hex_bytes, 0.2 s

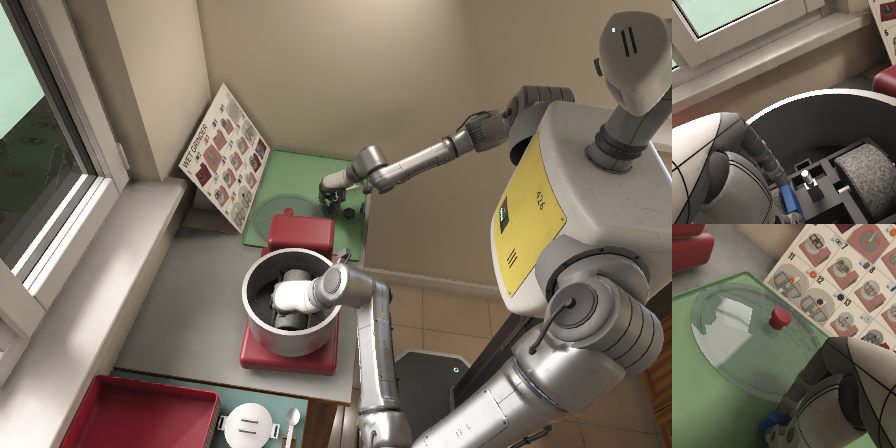R 68 1070 993, 0 100 0, -100 0 8, 0, tips 17 39 134, 17 63 135, 7 47 80, -11 43 71. L -28 909 524, 1 98 21, 100 0 -5, 15, tips 15 -29 133, 16 -72 135, 7 -48 68, -11 -47 60. Base. Camera 1101, 6 76 65, 100 -8 0

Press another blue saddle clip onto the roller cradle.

7FF8017FA800800800FFF80980E8008087F18018008008008008008008117F979B800800800C967F38498028067A7807801801827800805822800800800
